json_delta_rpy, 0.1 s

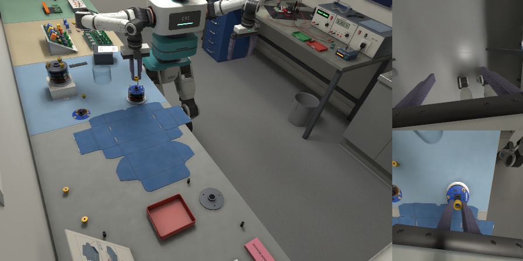R 364 -387 143, 0 0 -100, 10 99 0, 22. L 490 155 235, 0 0 -100, 0 -100 0, 128. Base. Camera 1529 -827 948, -59 44 -68, 50 86 11

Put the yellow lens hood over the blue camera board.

{"right": {"position": {"x": -1.1, "y": -0.4, "z": -7.3}, "grip": 0.00}, "base": {"forward": -0.3, "left": 0.0, "turn_left": 0.0}}
